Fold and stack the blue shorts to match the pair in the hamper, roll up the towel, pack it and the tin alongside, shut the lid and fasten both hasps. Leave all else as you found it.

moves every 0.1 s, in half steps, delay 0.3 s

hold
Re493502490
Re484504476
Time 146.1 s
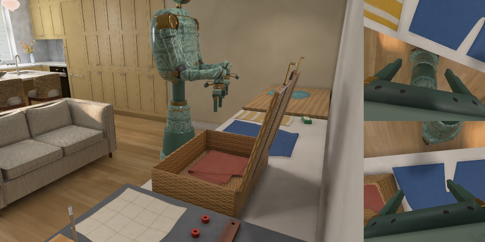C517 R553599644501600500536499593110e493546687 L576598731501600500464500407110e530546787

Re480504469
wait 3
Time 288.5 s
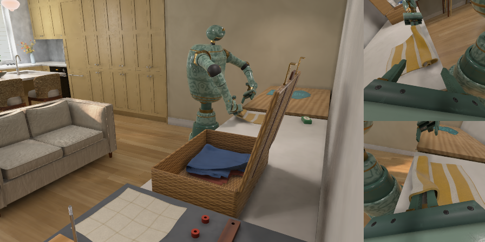C517 R609635756543546578589466470013e552547702 L639627817458545422444555562089e653562920

L499498502456546421500
L499500502456544424500
L500500500456544424500
L498500499456546421500
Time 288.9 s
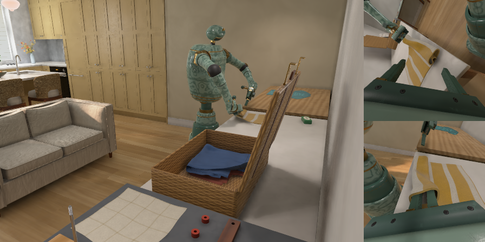C517 R609635756543546578589466470013e552547702 L639627817457546422507588548092e651565922

L500498500456546421500
L499500502456546421500
L499500502456546424500e493508503
L498500499456546421500
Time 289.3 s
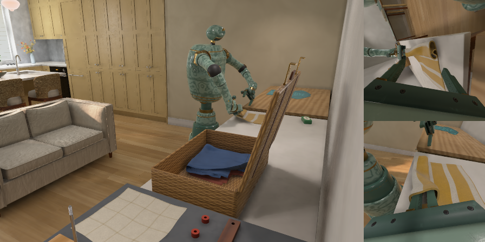C517 R609635756543546578589466470013e552547702 L639627817458546422565575508092e648568923

L498498499460542426500
L498498499474528454500
hold
hold
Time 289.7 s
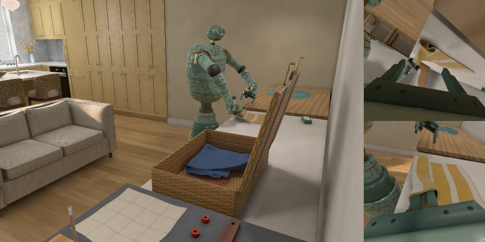C517 R609635756543546578589466470013e552547702 L639627817458545422591524465092e646570924

hold
L491502486500498500500
L479506470
L472512457497496500500
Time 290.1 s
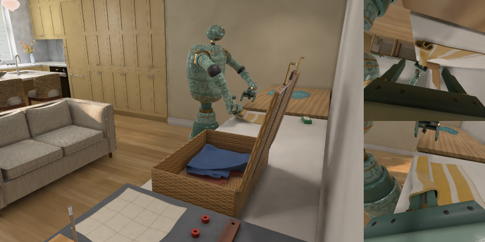C517 R609635756543546578589466470013e552547702 L638627817457545422588500452092e645571924

L468516452
L466524451500496500500
L470528453500496500500
L472534457500496500500
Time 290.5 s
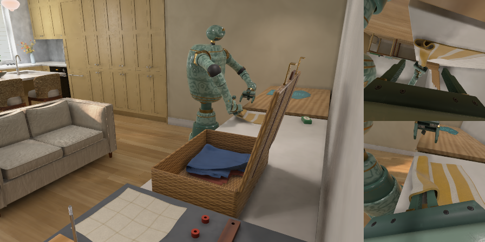C517 R609635756543546578589466470013e552547702 L635629812458545421589500453092e646574920

L474536461500496500500
L477540466
L483544473500498500500
L487542481
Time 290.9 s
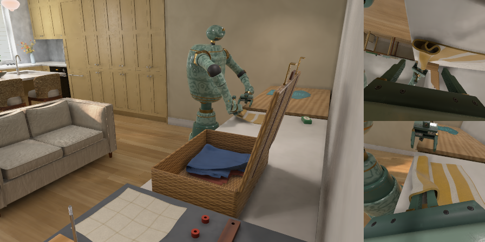C517 R609635756543546578589466470013e552547702 L629635802460544420590500456092e645581912

L491536486
L493522493
L498508499
hold
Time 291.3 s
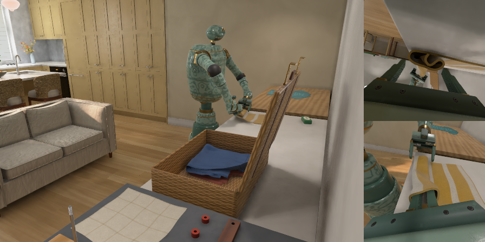C517 R609635756543546578589466470013e552547702 L625644795461544419590500457092e642588905

hold
L501498498500500500496
L504498498
L507500497500500500496
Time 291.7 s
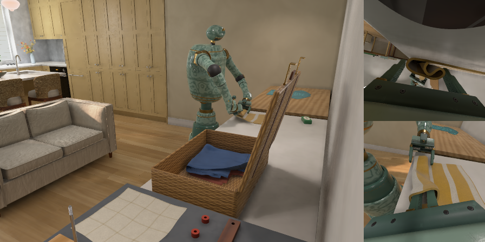C517 R609635756543546578589466470013e552547702 L624647794461544419590500457092e640589903

L507500497
L505498496500500500496
L505498496
L507500497500500500496
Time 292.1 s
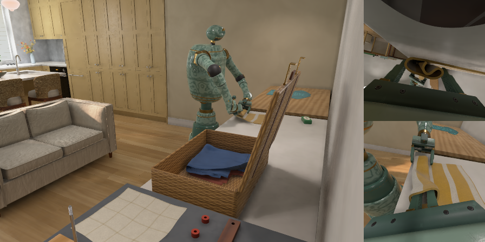C517 R609635756543546578589466470013e552547702 L625647794461544419590500457084e640589903

L507500497
L507500497500500500496
L505498496
L505498496498500499496
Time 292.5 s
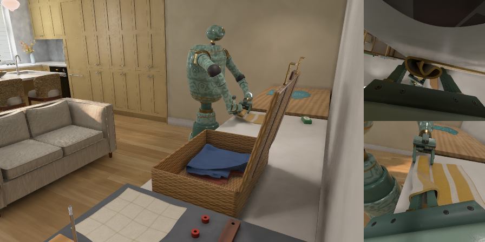C517 R609635756543546578589466470013e552547702 L626647793461544419590500457076e641590902

L504500498
L506500499500500500496
L507500497
L507498497500500500496
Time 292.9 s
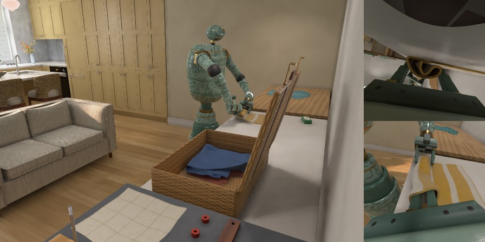C517 R609635756543546578589466470013e552547702 L628646793461544419590500457068e641590901

L505498496
L505500496500500500496
L504500498
L503500500500500500496
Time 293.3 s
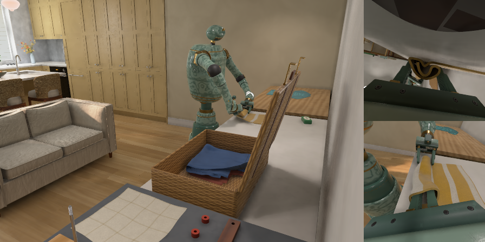C517 R609635756543546578589466470013e552547702 L629647792461544419590500457060e641590901

hold
L500500500500500500496
hold
L500498500500500500496
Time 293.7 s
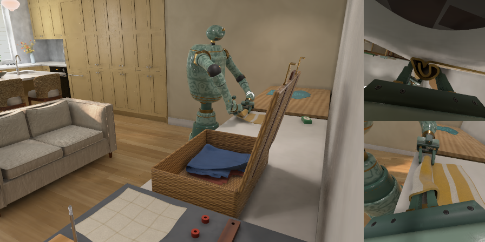C517 R609635756543546578589466470013e552547702 L630647792461544419590500457052e641590900

hold
L500500503500498500496
L499500502
L500500500500500500496
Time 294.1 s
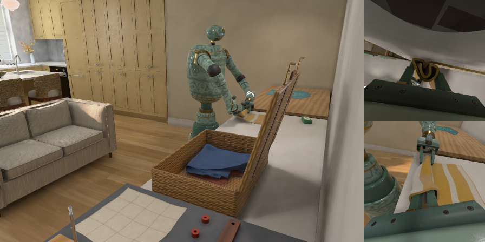C517 R609635756543546578589466470013e552547702 L630647791461544419590500457044e641590900

hold
L500498500500500500496
hold
L499500502500500500496
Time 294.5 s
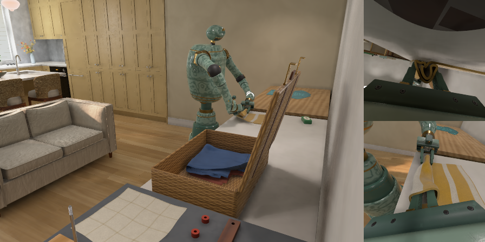C517 R609635756543546578589466470013e552547702 L630647792461544419590500457037e641590900

hold
L500500500500500500496
hold
L500500500500500500496
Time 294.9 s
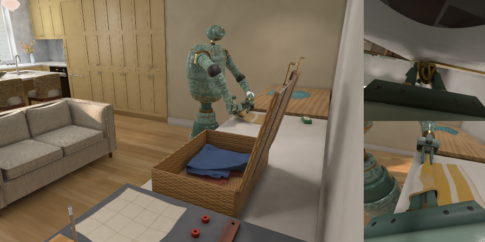C517 R609635756543546578589466470013e552547702 L630646792461544419590500457029e641590900

hold
L499500502500500500496
hold
L500500500500500500496
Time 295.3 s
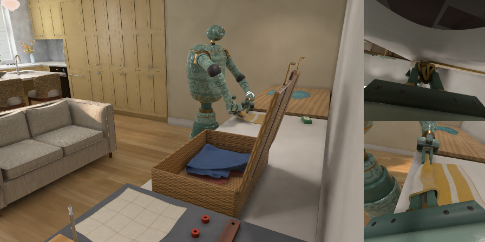C517 R609635756543546578589466470013e552547702 L630646792461544419590500457023e641590900

hold
L500500500500500500496
hold
R496500495
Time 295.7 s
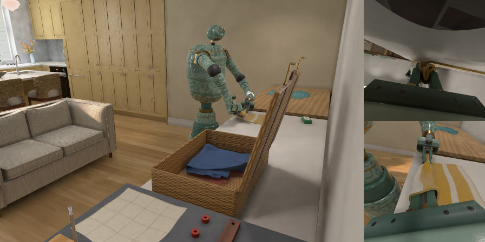C517 R609635756543546578589466470013e552547702 L630646792461543419590500457019e641590900

R494498488
R490498483 L498500499501500498496
R488500479
R486500475 L499500502500500500506
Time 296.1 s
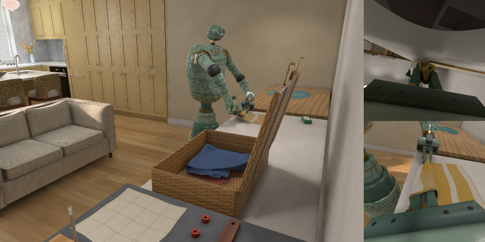C517 R609635755543546578589466470013e552547702 L630646792461543419590500457018e641590900

R484498474
R484498474 L500502500500500500506
R484500474
R483500473 L500500500502500501506
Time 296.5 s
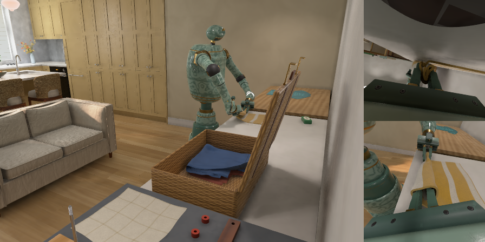C517 R606635750543546578589466470013e550546701 L630646792462543419590500457016e641590900

R486500472
R486500475
R487500481
R491500489
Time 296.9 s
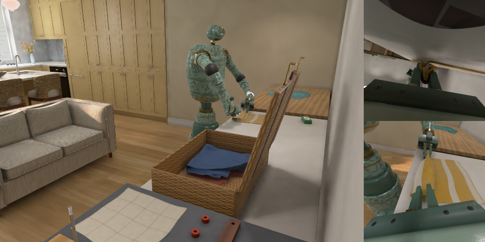C517 R603635744544546578589466470013e547545701 L630646792461544419590501457015e641590900

hold
hold
R502498501
R502498501500498500512
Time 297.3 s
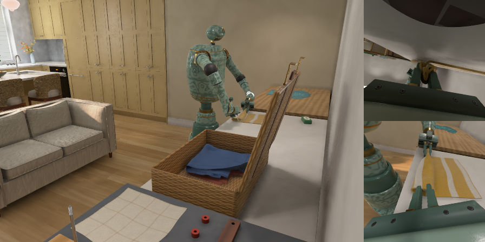C517 R601635741543546578589466470013e545545700 L630646792461544419590501457015e641590900

R502492504494492488500
R501486506486486478516e475500497
R501480508484484471500
R501478508484482471511
R503478510484482471500e475496497
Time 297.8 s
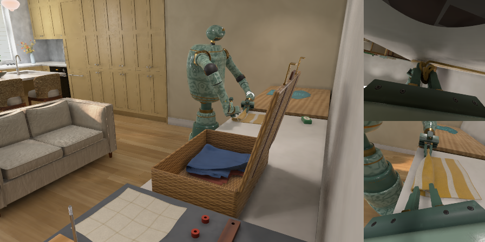C517 R601635741543546578589463473025e545545700 L630646792461544419590501457015e641590900

R503482507482480467505e471502499
R499490504474472451500e467512501
R499496502462462433505e466516503
R500500500456456424500
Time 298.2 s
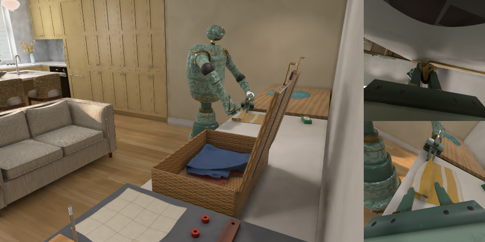C517 R602631743543546578581442489051e539544699 L630646792461544419590501457015e641590900

R501498498456454424505
R500500500456454424500
R498500499456454424506
R500500500456454424500
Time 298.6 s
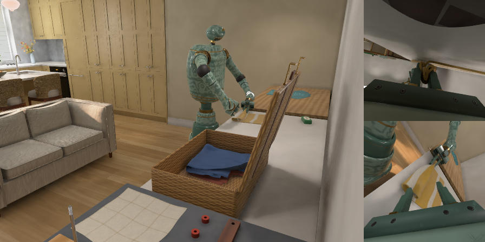C517 R602629743543545578546415524061e533547700 L630646792461544419590501457015e641590900

R500498500456454424505
R499498502456456424500
R499500502456454424505
R500500500456454424500
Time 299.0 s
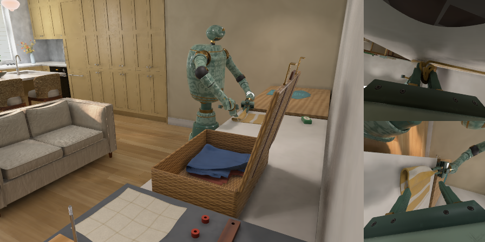C517 R602629743543545578483419556072e530550701 L630646792461544419590501457015e641590900

R500500500456454424506
R500500500456456424500
R500498500456454424505
R500498500456454424500
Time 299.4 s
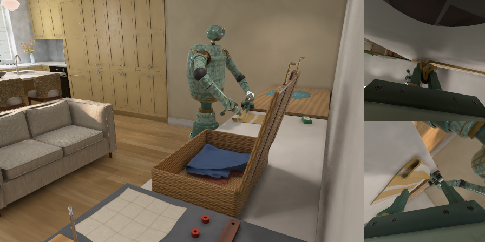C517 R602629743543546578428465560082e527552701 L630646792461544419590501457015e641590900

R500500500456454424500
R499500502457454422500
R500500500457456422500e493504503
R500500500456456424500
